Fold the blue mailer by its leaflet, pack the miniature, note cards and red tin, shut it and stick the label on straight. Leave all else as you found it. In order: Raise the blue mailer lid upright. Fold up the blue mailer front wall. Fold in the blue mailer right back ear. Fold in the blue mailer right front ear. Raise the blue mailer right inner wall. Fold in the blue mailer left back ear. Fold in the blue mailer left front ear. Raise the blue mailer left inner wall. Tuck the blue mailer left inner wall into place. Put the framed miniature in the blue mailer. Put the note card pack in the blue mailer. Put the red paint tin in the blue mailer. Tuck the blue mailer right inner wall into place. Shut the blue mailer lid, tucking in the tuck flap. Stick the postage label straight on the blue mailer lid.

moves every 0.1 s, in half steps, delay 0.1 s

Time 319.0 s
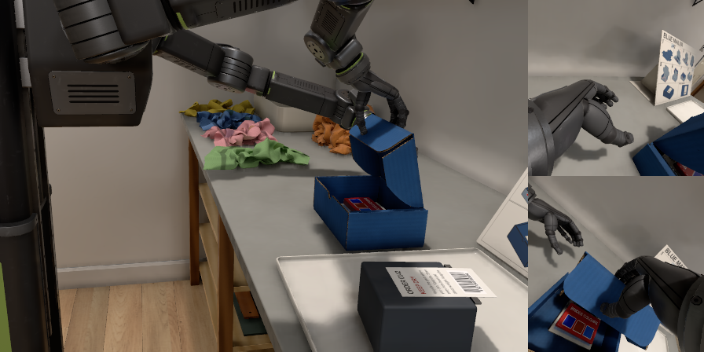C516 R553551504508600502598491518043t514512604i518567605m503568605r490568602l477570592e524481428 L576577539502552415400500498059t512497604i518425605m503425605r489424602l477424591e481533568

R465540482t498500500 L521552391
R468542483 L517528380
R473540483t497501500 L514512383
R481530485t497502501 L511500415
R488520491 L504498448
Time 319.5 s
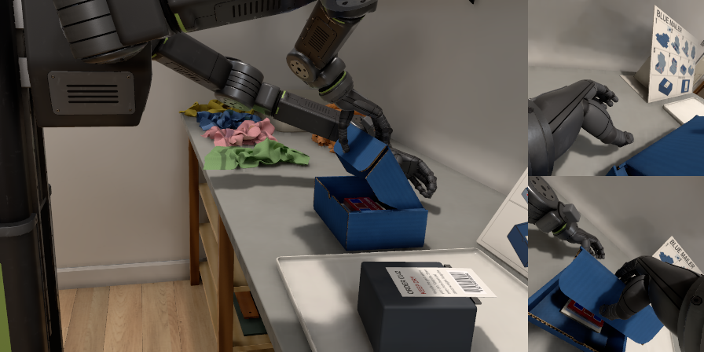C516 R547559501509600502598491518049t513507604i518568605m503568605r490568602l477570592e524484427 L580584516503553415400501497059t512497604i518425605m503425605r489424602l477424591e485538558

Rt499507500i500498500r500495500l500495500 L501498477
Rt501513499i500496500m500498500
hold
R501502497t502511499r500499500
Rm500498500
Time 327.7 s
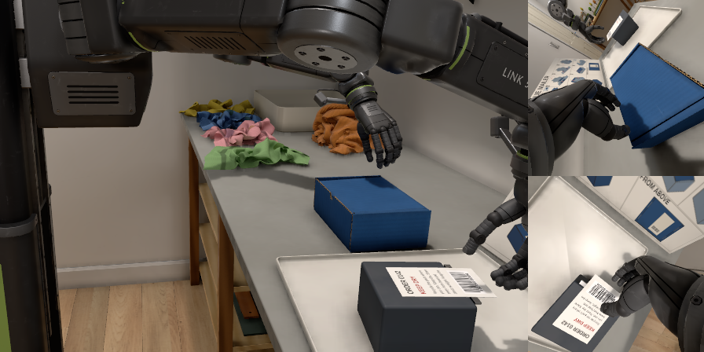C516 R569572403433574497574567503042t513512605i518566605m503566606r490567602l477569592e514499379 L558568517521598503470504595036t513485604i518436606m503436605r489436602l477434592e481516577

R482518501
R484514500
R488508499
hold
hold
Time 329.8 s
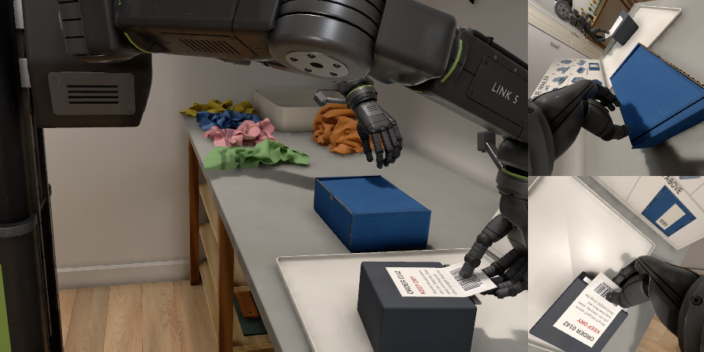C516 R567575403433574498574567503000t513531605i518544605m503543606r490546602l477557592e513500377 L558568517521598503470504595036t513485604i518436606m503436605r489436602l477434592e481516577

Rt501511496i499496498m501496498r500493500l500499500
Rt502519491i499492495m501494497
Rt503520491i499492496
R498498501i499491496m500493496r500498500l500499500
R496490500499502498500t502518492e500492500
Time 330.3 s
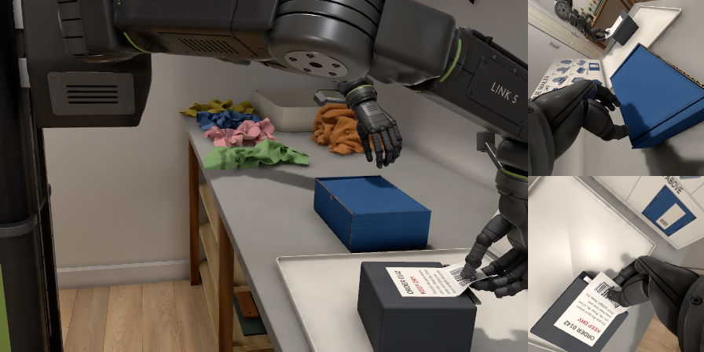C516 R566575403433574498574567503000t513534604i517543604m504543605r490539603l477556592e513500377 L558568517521598503470504595036t513485604i518436606m503436605r489436602l477434592e481516577

R491482500m500492496l500499500e494486494 L497500499
R488476499500500496500l500499500e492482489
R484470500500500496500l500499500
R477454499500500491500
R468440499501500490500
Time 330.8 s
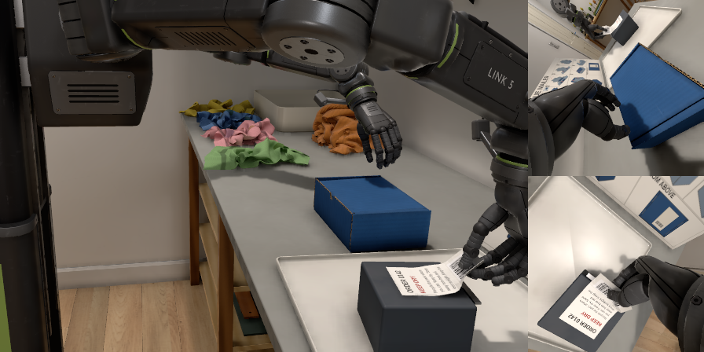C516 R564570403436577498576564503000t512534604i516542604m502542605r490538603l477554592e510496373 L558569517521598503470504595036t513485604i518436606m503436605r489436602l477434592e481515577

R463436499501500488500
R466442500501500490500t502518492m502495497l500499500
R469448501500500491500
R470448500501500493500
R470432500501500493500
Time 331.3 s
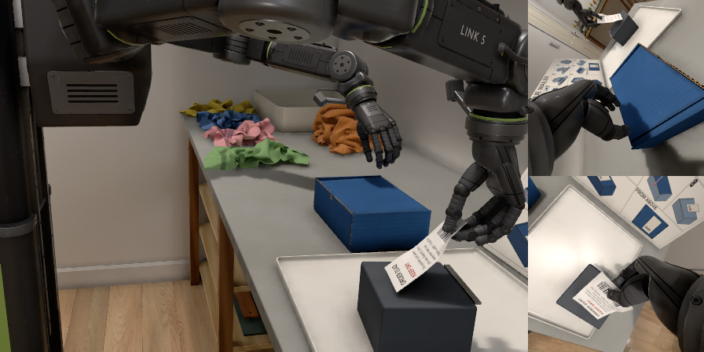C516 R558557403443582498582557503000t513534604i516543604m504541605r490538603l477554592e501492364 L558568516521598503470504595036t513485604i518436606m503436605r489436602l477434592e481516577

R471420504501494493500e472476481
R478438523500474496500
R488468545498452501500
R496492561498436505500e540478540
R499502566499430507500e547474550
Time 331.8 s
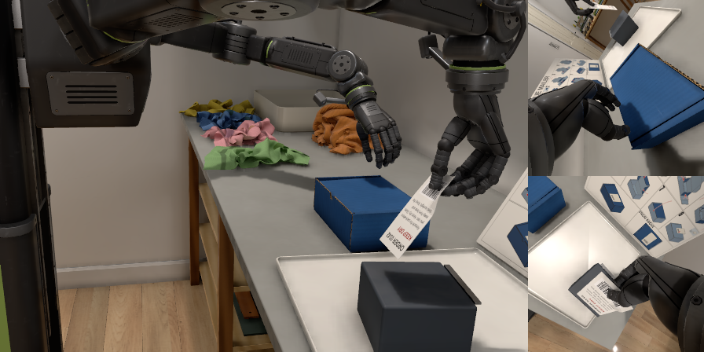C516 R554547409447583484580556522000t513534604i516543604m504542605r490538603l477554592e500487364 L557568516521598503470504595036t513485604i518436606m503436605r489436602l477434592e481516577

R498502567498430505500e543474550
R494502565497430504500
R494502565497432504500
R494502565497432504500e537484553
R496502564497432504500e537476560
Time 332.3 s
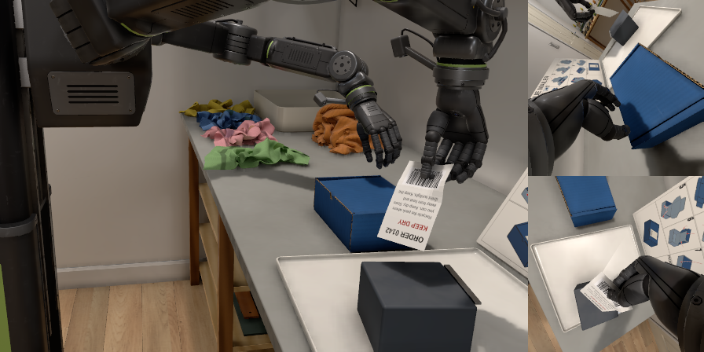C516 R554548422460581456555559559000t513534604i516543604m504541605r490538603l477554592e509483375 L557568516521598503470504595036t513485604i518436606m503436605r489436602l477434592e481516577

R495502562495430503500
R495502562496430502500
R492502561496430502500
R492502561496432502500e526488556
R491504559496432500500t500518492l500499500e524480562
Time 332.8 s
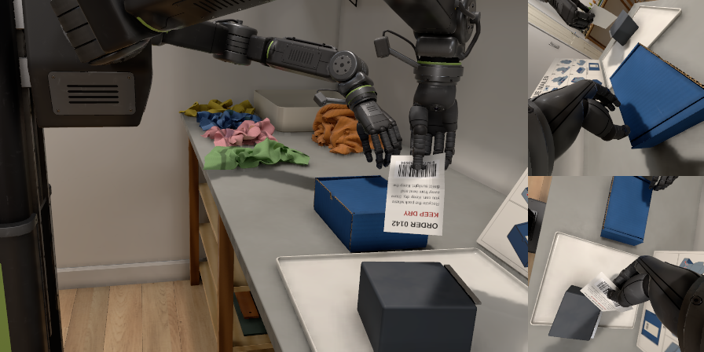C516 R554548436488578439515562577000t513534604i516543604m504541605r490538603l477554592e515480387 L557568517521598503470504595036t513485604i518436606m503436605r489436602l477434592e481516577

R494502560496432500500e521482559
R493502558495430498500e520492553
R493502558495430498500e518500550
R492504557495430498500e517502548
R490504558497432499500e515504544
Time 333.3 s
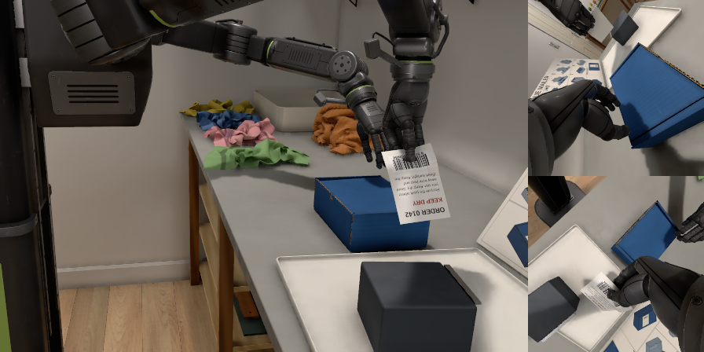C516 R554549449523575438475566571000t512534604i516543604m504542605r490538603l477553592e520477399 L557569517521598503470504595036t513485604i518436606m503436605r489436602l477434592e481516577

R488504559496432497500e514504543
R481504562496432497500e512504543
R476506565496430497500e510504544
R475506568498430496500e509502545
R473506569498430496500
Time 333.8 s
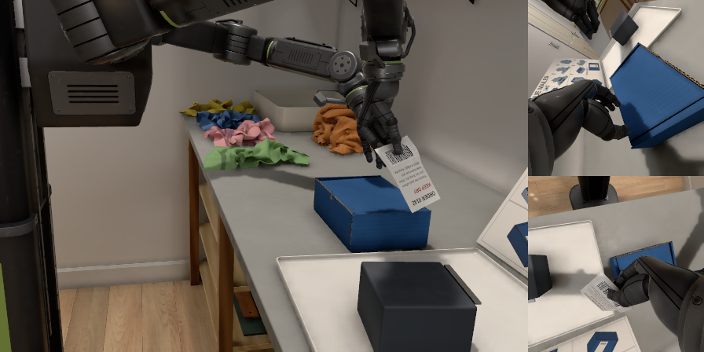C516 R552550464553573457443568546000t512534604i516543604m504542605r490538603l477553592e522478408 L557569517521598503470504595036t513485604i518436606m503436605r489436602l477434592e481516577

R475508568498430496500
R474508566498432496500
R476508565500432496500
R476506565501430497500e505508538
R477506567501430497500e504508537
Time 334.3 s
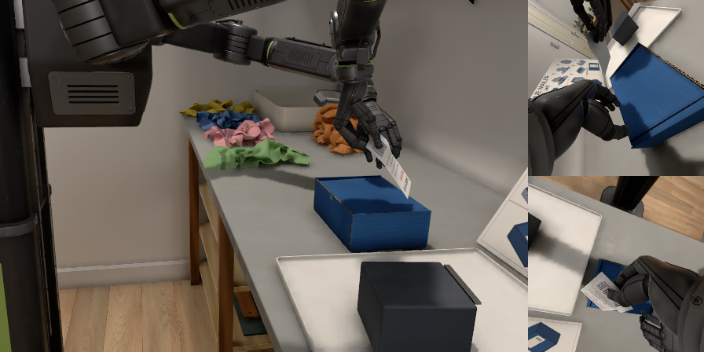C516 R547552481570571490430571510000t512534604i516543604m504542605r490538603l477553592e523479417 L557568517521598502470504595036t513485604i518436606m503436605r489436602l477434592e481516577

R480510563499432494500e503508539
R483530545490446481500
R489552526481464465500e503520560
R489566508484482458500
R487568500495492462500
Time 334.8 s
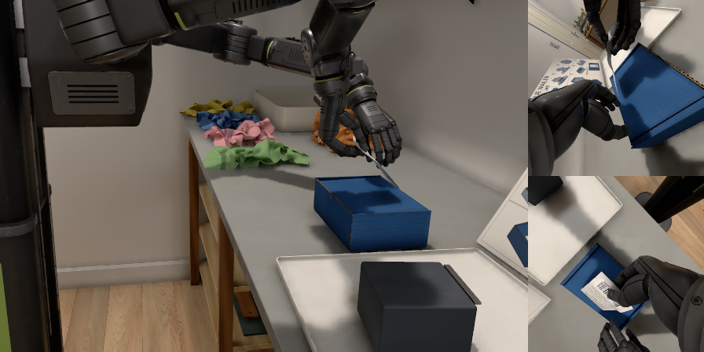C516 R545560491580559512445580478000t512534604i516543604m504542605r490538603l477553592e524482428 L557568517521598502470504595036t513485604i518436606m503436605r489436602l477434592e481516577

R481562494503498476500
R478556494504500486500
R480546493503500496500
R484538495501500502500
R489522497499500503500
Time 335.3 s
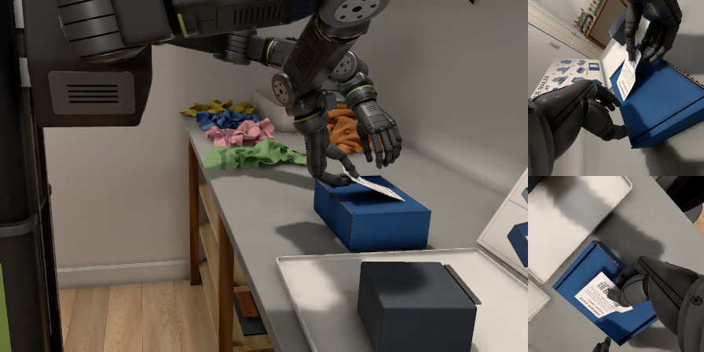C516 R541572490586549514454586478000t512534604i516543604m504542605r490538603l477553592e525489433 L557568517521598502470504595036t513485604i518436606m503436605r489436602l477434592e481516577

R494510497
hold
hold
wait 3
R500500496
hold
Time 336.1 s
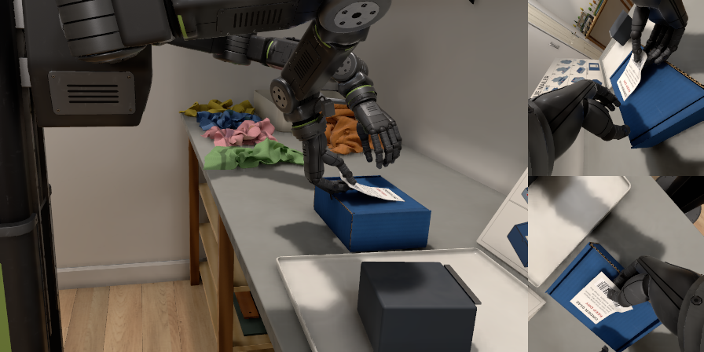C516 R541573490586550513454586478000t512534604i516543604m504542605r490538603l477553592e525490433 L557568517521598502470504595036t513485604i518436606m503436605r489436602l477434592e481516577

hold
hold
hold
R500498500 L509500457
R503498501 L518502415
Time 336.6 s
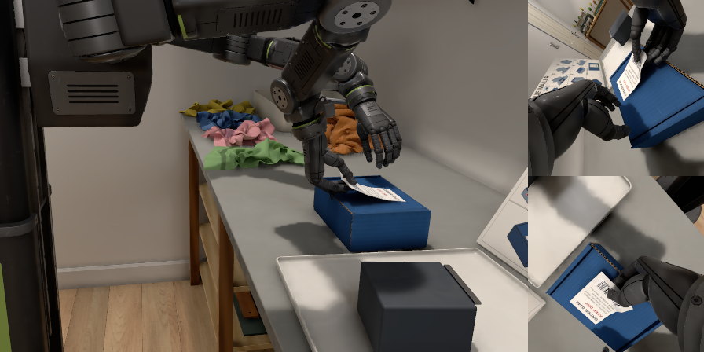C516 R541574490586550513454586478000t512534604i516543604m504542605r490538603l477553592e525490433 L558569515521598502470504595036t513485604i518436606m503436605r489436602l477434592e482516576

R504498500500498500500 L525504382
R505498497 L525504382e559502420
R504498498 L516512416e542506439
L507520458e520508466
L499528489
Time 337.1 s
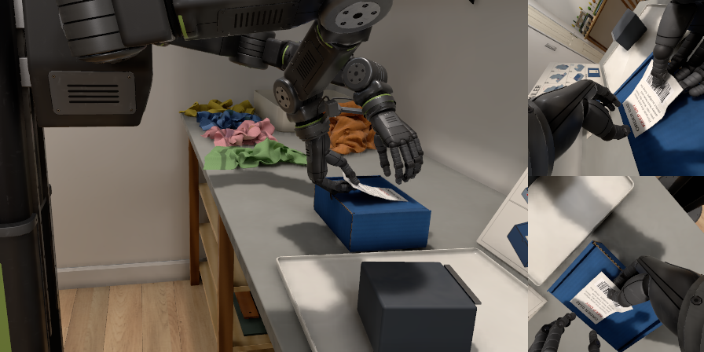C516 R542573490585550514454586477000t512534604i516543604m504542605r490538603l477553592e525490433 L563571495520598503470503595036t513485604i518436606m503436605r489436602l477434592e492517562

L497528499
hold
L499508498
hold
hold
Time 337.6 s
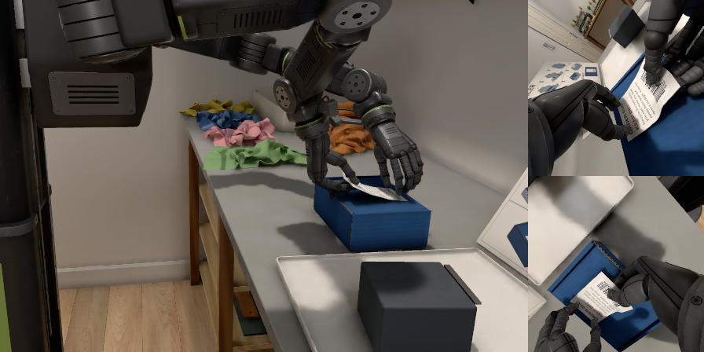C516 R542573490585550514454586477000t512534604i516543604m504542605r490538603l477553592e525490433 L563575495521598502470504595036t513485604i518436606m503436605r489436602l477434592e492519562

hold
L497504499
L497510499
L497514499
L497514499
hold
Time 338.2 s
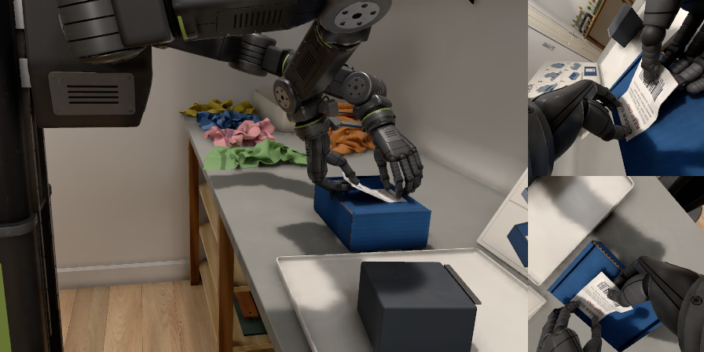C516 R542573490586550514454586477000t512534604i516543604m504542605r490538603l477553592e525490433 L563577495521598502470504595036t513485604i518436606m503436605r489436602l477434592e492520561

hold
hold
Rt500513495i500493497m500495498l500499500
Rt500504498i500498499m500498499
Rt500499500i500501500m500501500l500501500 Lt501500501
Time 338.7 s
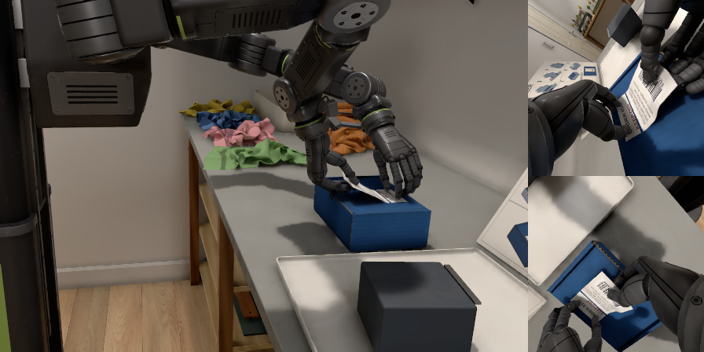C516 R542573490586550514454586477000t512534604i516543604m504542605r490538603l477552592e525490433 L563577495521598503470504595036t512485604i518436605m503436605r489436602l477434592e492520561

Rt500499500r500502500l500502500
Rt500499500i500502500m500502500r500503500l500503500
Rt500498500i500503500m500502500r500504500l500503500
Rt500494500i500507500m500508500r500506500l500506500 Lt502501501
Rt500491500i501512500m500511499r500514500l500507500
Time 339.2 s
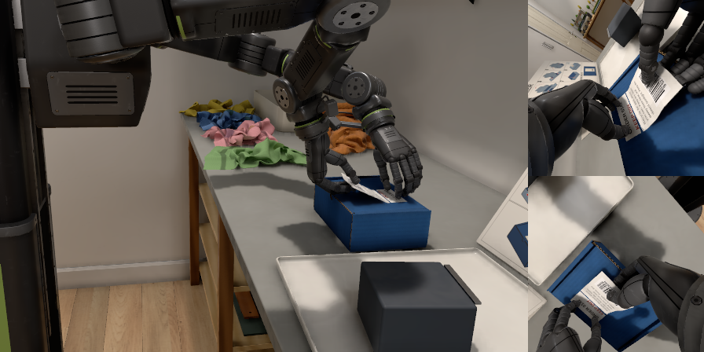C516 R542573490586550514454586477003t512531604i516547604m504546605r490542602l477556592e525490433 L563577495521598503470503595036t512485605i518436606m503436605r489436602l477434592e492520561

Ri501513500m500509500r500512500l500504500
Ri501510500r500507499l500501500
R496500497i501504501m499504501r500505500l500497500
R488496495i501498501m499504501 Lt502502500
R477490494i500496501m499505501
